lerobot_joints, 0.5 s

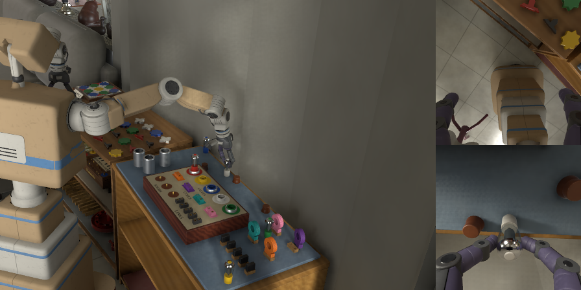R joints 108 32 132 51 44 29 129, 439 -671 76, 15 -16 -97, 73 68 0, 26, tips 0 -20 145, 0 22 146. L joints 132 -2 -113 80 -73 42 -99, 404 69 255, 0 0 -100, 0 -100 0, 126, tips 0 75 146, 0 -74 147. Torso joints 396. Base. Camera -1322 -980 1079, 87 18 -46, 23 -97 6
{"right_j1.pos": 107.7, "right_j2.pos": 32.2, "right_j3.pos": 132.3, "right_j4.pos": 51.2, "right_j5.pos": 43.5, "right_j6.pos": 29.5, "right_j7.pos": 129.2, "right_grip.pos": 20, "right_thumb_x.pos": 0.0, "right_thumb_y.pos": -19.7, "right_thumb_z.pos": 145.3, "right_index_x.pos": 0.0, "right_index_y.pos": 22.4, "right_index_z.pos": 145.8, "left_j1.pos": 132.3, "left_j2.pos": -2.3, "left_j3.pos": -112.8, "left_j4.pos": 80.4, "left_j5.pos": -73.0, "left_j6.pos": 42.3, "left_j7.pos": -98.8, "left_grip.pos": 100, "left_thumb_x.pos": 0.0, "left_thumb_y.pos": 74.6, "left_thumb_z.pos": 146.0, "left_index_x.pos": 0.0, "left_index_y.pos": -74.0, "left_index_z.pos": 146.6, "t1.pos": 395.5, "forward.pos": 0.0, "left.pos": 0.0, "turn_left.pos": 0.0}

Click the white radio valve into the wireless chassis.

{"right_j1.pos": 117.2, "right_j2.pos": 29.9, "right_j3.pos": 119.3, "right_j4.pos": 65.3, "right_j5.pos": 52.3, "right_j6.pos": 23.6, "right_j7.pos": 114.9, "right_grip.pos": 8, "right_thumb_x.pos": 0.0, "right_thumb_y.pos": 9.5, "right_thumb_z.pos": 130.1, "right_index_x.pos": 0.0, "right_index_y.pos": -19.6, "right_index_z.pos": 122.7, "left_j1.pos": 132.3, "left_j2.pos": -2.3, "left_j3.pos": -112.7, "left_j4.pos": 80.5, "left_j5.pos": -73.0, "left_j6.pos": 42.2, "left_j7.pos": -98.8, "left_grip.pos": 100, "left_thumb_x.pos": 0.0, "left_thumb_y.pos": 74.6, "left_thumb_z.pos": 146.0, "left_index_x.pos": 0.0, "left_index_y.pos": -74.0, "left_index_z.pos": 146.6, "t1.pos": 395.6, "forward.pos": 0.1, "left.pos": 0.2, "turn_left.pos": 0.0}
